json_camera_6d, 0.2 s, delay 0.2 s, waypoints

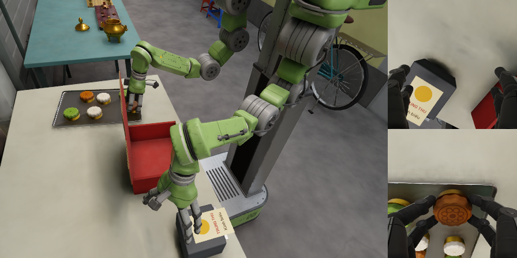R -275 -107 1057, -32 72 61, 25 69 -68, 50, tips 19 -32 147, 18 33 147, -18 32 146, -18 -31 146. L -59 220 606, -21 78 59, -76 -51 40, 126, tips 18 74 147, 18 -74 147, -18 -74 147, -18 74 147. Base. Camera 722, 9 -71 -69
{"right": {"position": [-0.275, -0.107, 1.057], "rotation": [0.912, 0.064, 0.406, 0.253, 0.692, -0.677], "gripper": 0.050, "thumb": [0.019, -0.032, 0.147], "index": [0.018, 0.033, 0.147], "middle": [-0.018, 0.032, 0.146], "ring": [-0.018, -0.031, 0.146]}, "left": {"position": [-0.059, 0.220, 0.606], "rotation": [-0.613, 0.364, -0.701, -0.762, -0.507, 0.403], "gripper": 0.126, "thumb": [0.018, 0.074, 0.147], "index": [0.018, -0.074, 0.147], "middle": [-0.018, -0.074, 0.147], "ring": [-0.018, 0.074, 0.147]}, "base": [0.000, 0.000, 0.000]}

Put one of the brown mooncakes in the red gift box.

{"right": {"position": [-0.239, -0.127, 0.981], "rotation": [0.912, 0.058, 0.407, 0.255, 0.697, -0.670], "gripper": 0.035, "thumb": [0.018, -0.026, 0.146], "index": [0.018, 0.025, 0.145], "middle": [-0.018, 0.024, 0.145], "ring": [-0.018, -0.024, 0.145]}, "left": {"position": [-0.059, 0.221, 0.606], "rotation": [-0.623, 0.352, -0.698, -0.752, -0.514, 0.412], "gripper": 0.126, "thumb": [0.018, 0.074, 0.147], "index": [0.018, -0.074, 0.147], "middle": [-0.018, -0.074, 0.147], "ring": [-0.018, 0.074, 0.147]}, "base": [0.000, -0.001, 0.000]}
